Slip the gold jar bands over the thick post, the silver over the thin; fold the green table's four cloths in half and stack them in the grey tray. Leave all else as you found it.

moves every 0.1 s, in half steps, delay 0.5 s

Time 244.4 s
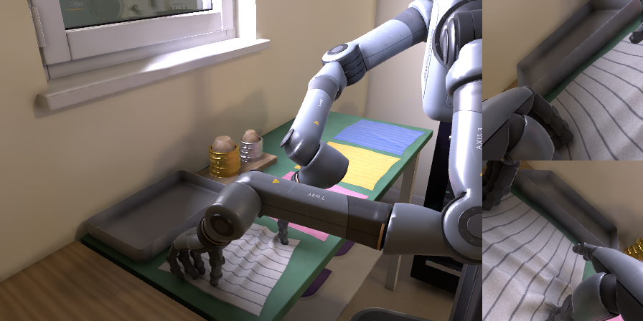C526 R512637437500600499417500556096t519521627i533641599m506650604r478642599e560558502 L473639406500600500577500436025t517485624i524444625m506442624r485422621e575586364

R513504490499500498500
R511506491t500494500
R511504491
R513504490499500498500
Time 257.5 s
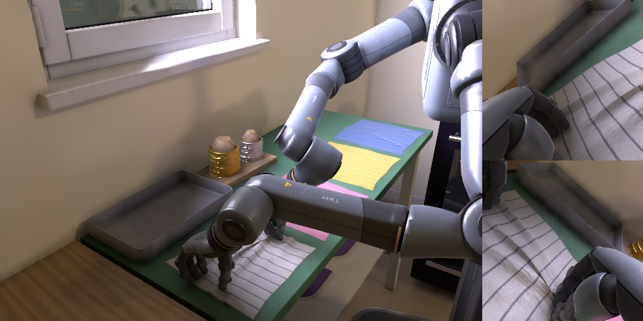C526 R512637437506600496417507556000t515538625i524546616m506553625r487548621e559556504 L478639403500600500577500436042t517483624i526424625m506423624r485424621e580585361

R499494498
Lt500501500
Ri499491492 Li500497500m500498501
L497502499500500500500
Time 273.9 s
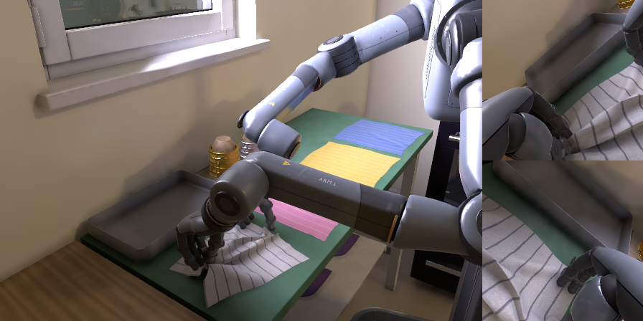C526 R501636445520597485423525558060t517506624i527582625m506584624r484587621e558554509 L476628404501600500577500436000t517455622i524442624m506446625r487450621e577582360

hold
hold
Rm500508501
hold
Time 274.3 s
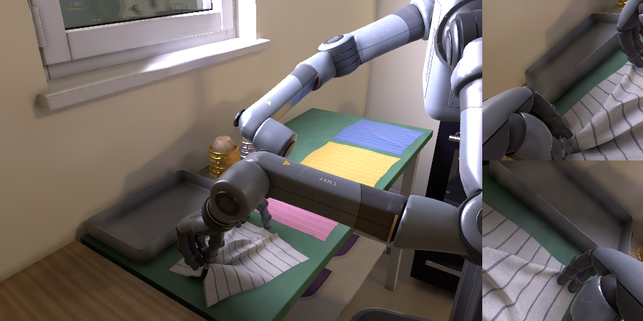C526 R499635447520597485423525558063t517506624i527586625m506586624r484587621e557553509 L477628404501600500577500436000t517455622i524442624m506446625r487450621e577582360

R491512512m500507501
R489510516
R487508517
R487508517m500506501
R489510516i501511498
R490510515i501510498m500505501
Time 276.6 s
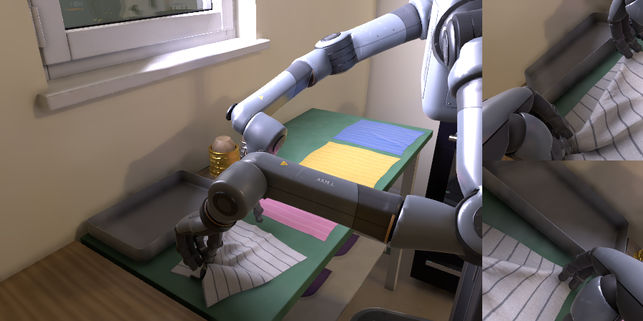C526 R495633451520597485423525559069t517506624i528591624m506592625r484587621e557552511 L476628404501600500577499436000t517455622i524442624m506446625r487450621e577582360

R510498489504500507500
R516498481509502511500
R523496472511506514500
R527496467513506518500
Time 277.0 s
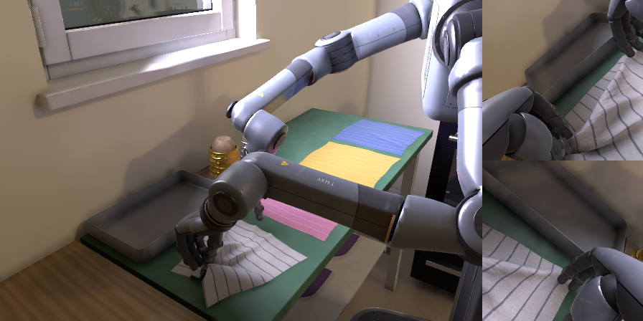C526 R495632451520597485423525559065t517506624i527587625m506588625r484587621e557551511 L476628404501600500577499436000t517455622i524442624m506446625r487450621e577582360

R529496466515506517500
R523496472514504515500
R516498481509504511500
R510500489506502506500
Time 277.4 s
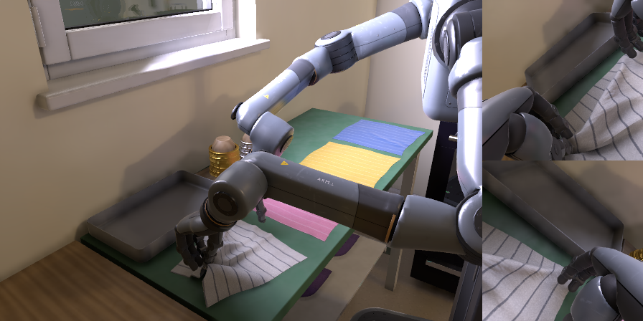C526 R497632449516598488422520560065t517506624i527587625m506588625r484587621e556551510 L476628404501600500577499436000t517455622i524442624m506446625r487450621e577582360

R505500497
R502500499501500502500
hold
hold
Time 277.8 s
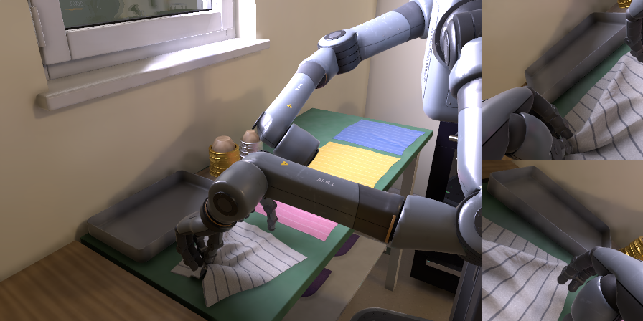C526 R502631442503600497424504564064t517506624i527587625m506588625r484587621e557549502 L476628404501600500577499436000t517455622i524442624m506446625r487450621e577582360

Ri499486500m500487500
Rm500489501
Ri499487500m500489501
Ri499488500m500489500
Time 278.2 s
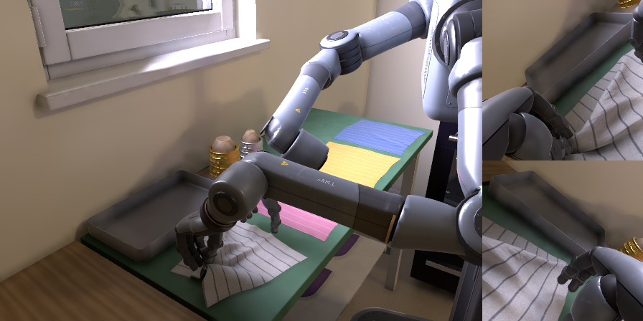C526 R503631441500600500424500565064t517506624i527587625m506588625r484587621e557549499 L476628404501600500577499436000t517455622i524442624m506446625r487450621e577582360

Ri499490500m500488499
Ri499493499
Rm500495499
hold
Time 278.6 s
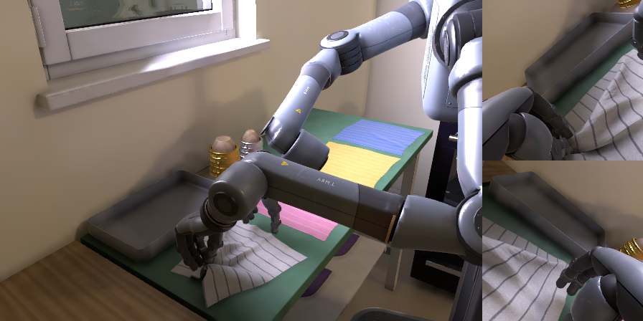C526 R503631441500600500424500565055t517506624i526577625m506579625r484587621e557549499 L476628404501600500577499436000t517455622i524442624m506446625r487450621e577582360

hold
R497506499499502498500
R495514496499504498500
R497512495500504500500e510522489
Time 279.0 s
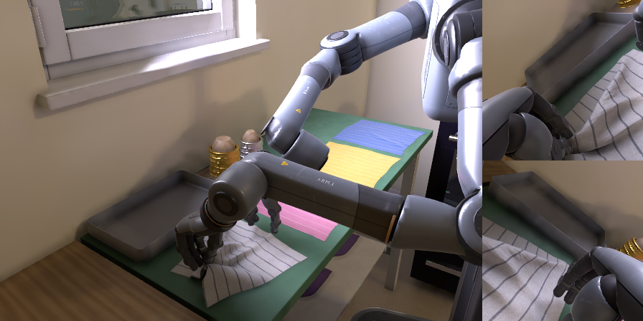C526 R503631441500600500424500565042t517506624i525565625m506566625r484587621e557549499 L476628404501600500577499436000t517455622i524442624m506446625r487450621e577582360

R496508498
hold
hold
hold
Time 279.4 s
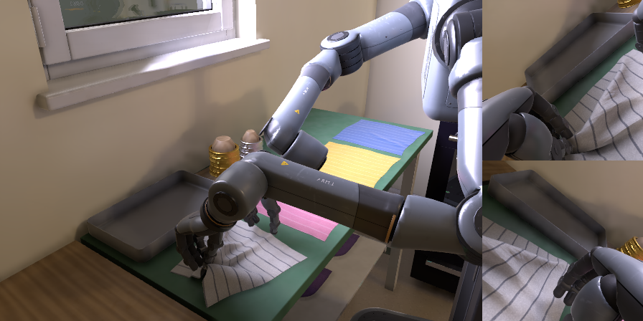C526 R503632440500600500425500566041t517506624i525564624m506564624r484587621e557550499 L476628404501600500577499436000t517455622i524442624m506446625r487450621e577582360

R500506500500494500500
R500516500498484501500
R498522501498482501500
R500522500500490500500
R500518500
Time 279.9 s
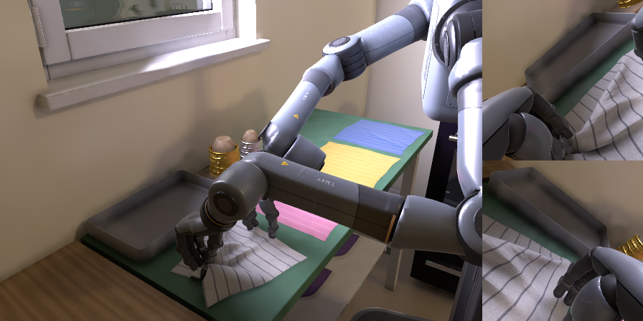C526 R502634440500600500426500567041t517506624i525564624m506564624r484587621e559552497 L476628404501600500577499436000t517455622i524442624m506446625r487450621e577582360

R502512499
hold
R502510499
R502508499
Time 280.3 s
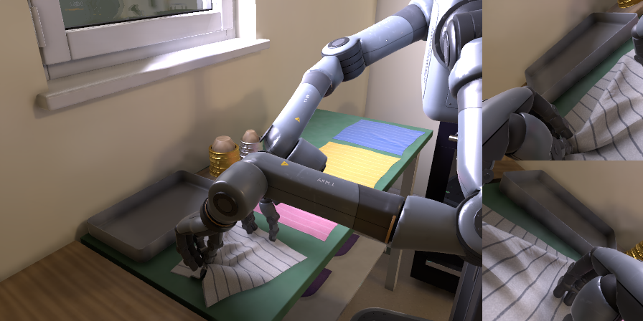C526 R502637440500600500420500560041t517506624i525564624m506564624r484587621e559553499 L476628404501600500577499436000t517455622i524442624m506446625r487450621e577582360

hold
hold
hold
R502506499499500498500
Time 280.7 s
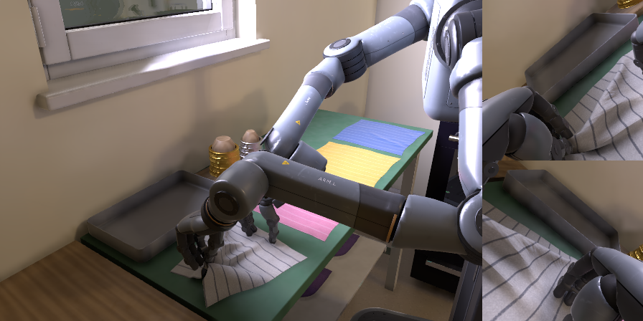C526 R502638440500600500420500559041t517506624i525564624m506564624r484587621e559554498 L476628404501600500577499436000t517455622i524442624m506446625r487450621e577582360

hold
R502508499499500498500
hold
hold
hold
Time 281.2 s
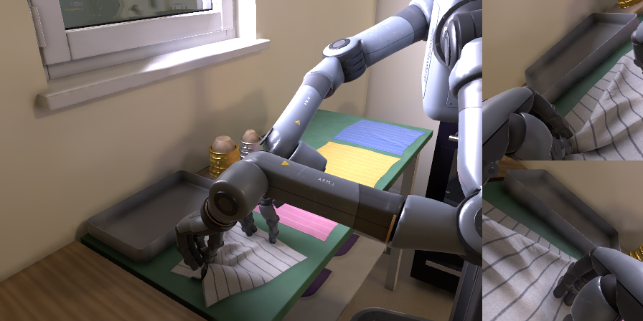C526 R502638440500600500420500559041t517506624i525564624m506564624r484587621e559554499 L476628404501600500577499436000t517455622i524442624m506446625r487450621e577582360

Rt503518500
Rt503519500
hold
hold
R498508501
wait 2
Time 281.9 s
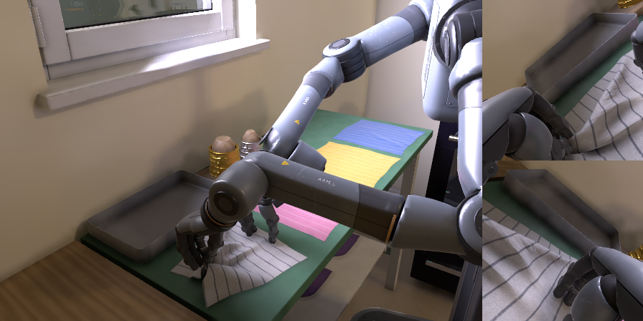C526 R502638440500600499420501559040t517508624i525564624m506564624r484587621e559554499 L476628404501600500577499436000t517455622i524442624m506446625r487450621e577582360

hold
hold
Rt503517500
hold
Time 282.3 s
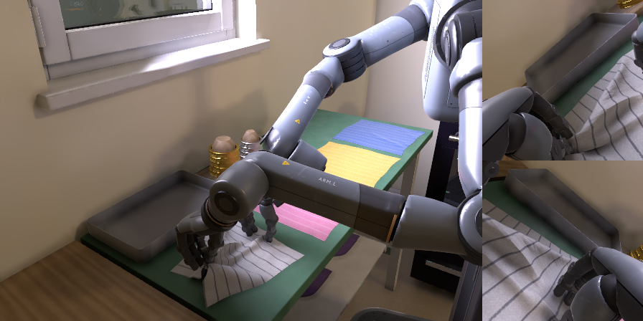C526 R502638440501600499419501559031t518518624i525566625m506564624r484587621e559554499 L476628404501600500577499436000t517455622i524442624m506446625r487450621e577582360

hold
hold
hold
hold
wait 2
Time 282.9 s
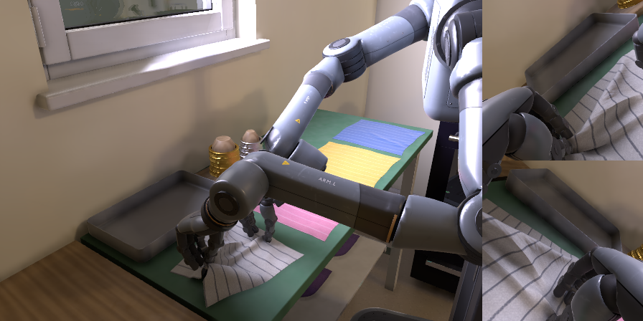C526 R503638439501600498419502559024t518523626i525564624m506564624r484587621e559554499 L476628404501600500577499436000t517455622i524442624m506446625r487450621e577582360

hold
hold
R492508507500502500500
R492506507499502498500
hold
R496506505500500500500
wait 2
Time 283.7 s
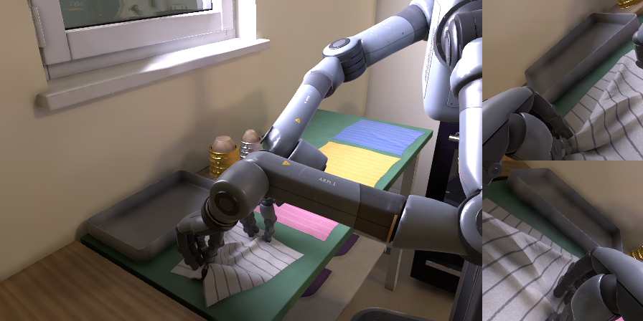C526 R503638439502600498419503559023t518524626i525564624m506564624r484587621e559554499 L476628404501600500577499436000t517455622i524442624m506446625r487450621e577582360

hold
hold
hold
hold
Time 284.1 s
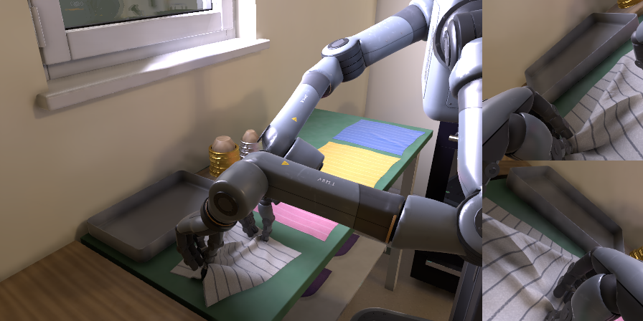C526 R503638439504600496419505559019t520528626i525564624m506564624r484587621e559554500 L476628404501600500577499436000t517455622i524442624m506446625r487450621e577582360

R496506505501502497500
hold
R498504504499500498500
hold
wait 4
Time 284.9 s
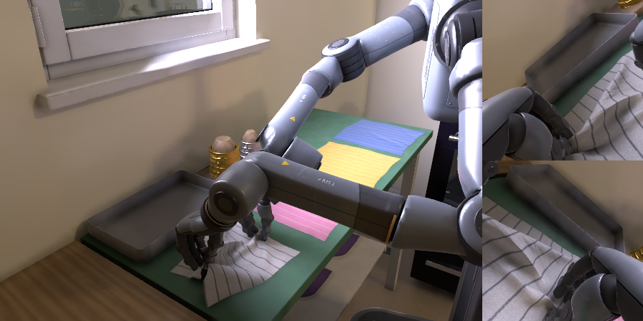C526 R502638439505600496420506559016t520531625i525563624m506563624r484587621e559554500 L476628404501600500577499436000t517455622i524442624m506446625r487450621e577582360

hold
Rt496506499i500497501m500496501r500495500
hold
Ri500497500m500496500
Rt499504500i500495500m500495500r500495500
Rt499503500i500495500m500495500r500495500
R504504500501500502500t500504500m500495500r500495500
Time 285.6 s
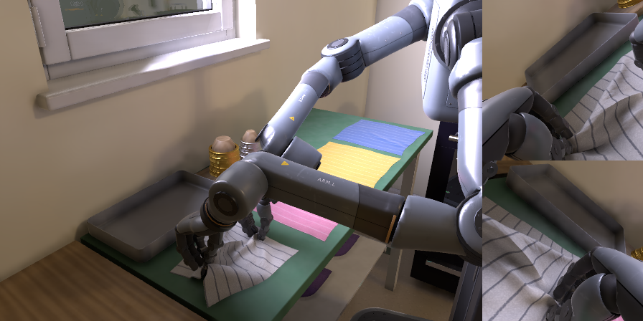C526 R502638440505600496419507559011t521535624i525563624m506563624r484587621e559554500 L476628404501600500577499436000t517455622i524442624m506446625r487450621e577582360

Rt500506500i500499500m500494500r500495500
R504504500i500499499m500494499r500495500
Rt501509497i499493498m500496498r501493500
Rt503525489i499482494m500491495r501489500
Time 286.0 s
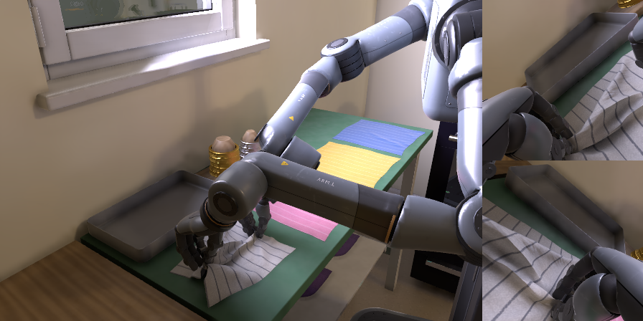C526 R502638440505600496419506559001t517541624i525559625m506558625r484581621e559554500 L476628404501600500577499436000t517455622i524442624m506446625r487450621e577582360

R504504500t506538479i498475490m500486493r501485500
R503504501502502499500t507542475i498474487m500484492r502483500
Rr502482499
Rm500485492
